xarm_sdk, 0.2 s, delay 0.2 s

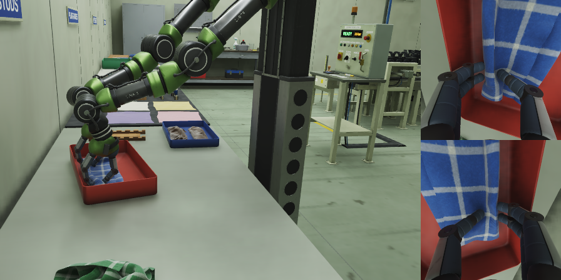R 632 -81 850, 24 0 -97, 97 0 24, 21, tips 0 -20 146, 12 18 146, -12 18 147. L 632 107 850, 24 0 -97, -97 0 -24, 21, tips 0 19 146, 12 -18 146, -12 -19 147. Base. Camera 778 1217 1316, -42 -86 -29, -91 42 4
right.set_servo_cartesian([632.0, -81.4, 849.8, 165.9, 0.1, 90.0])
right.set_gripper_position(143)
right.move_thumb(0.0, -20.0, 145.8)
right.move_index(11.5, 18.4, 146.5)
right.move_middle(-11.5, 18.4, 146.8)
left.set_servo_cartesian([632.1, 107.1, 850.2, -166.1, -0.1, -90.3])
left.set_gripper_position(140)
left.move_thumb(0.0, 19.3, 145.6)
left.move_index(11.5, -18.4, 146.5)
left.move_middle(-11.5, -18.5, 146.7)
base.move(0.0, 0.0, 0.0)

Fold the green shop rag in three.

right.set_servo_cartesian([632.3, -81.1, 852.3, 165.8, 0.0, 90.0])
right.set_gripper_position(137)
right.move_thumb(0.0, -19.6, 145.8)
right.move_index(11.5, 17.8, 146.6)
right.move_middle(-11.5, 17.9, 146.5)
left.set_servo_cartesian([631.8, 106.9, 852.8, -165.7, -0.1, -90.3])
left.set_gripper_position(142)
left.move_thumb(0.0, 20.2, 145.6)
left.move_index(11.5, -18.2, 146.2)
left.move_middle(-11.5, -18.3, 146.7)
base.move(0.0, 0.1, 0.0)
